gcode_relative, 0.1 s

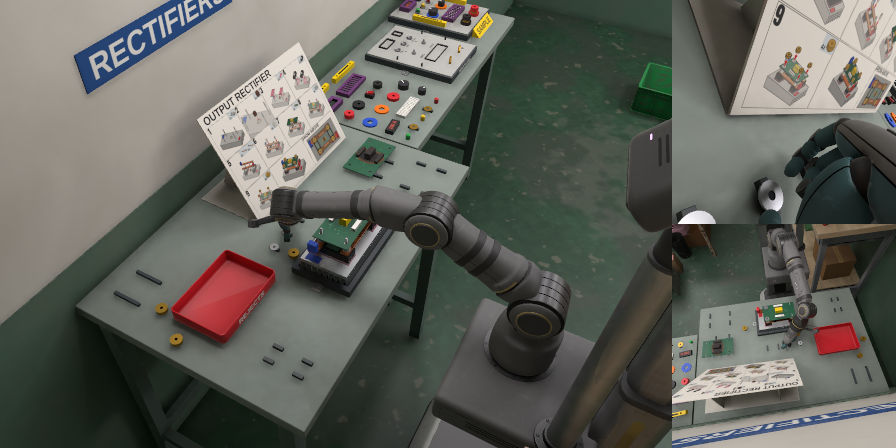R 654 -28 13, 0 0 -100, 51 -86 0, 19, tips 13 17 91, 14 62 92, 6 36 63. Base. Camera 65 777 1032, 35 -62 -71, -87 -49 0

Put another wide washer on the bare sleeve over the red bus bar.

G91 G1 X-0.2 Y-0.2 Z-0.5 A0.0 B0.0 C0.0 S19.6
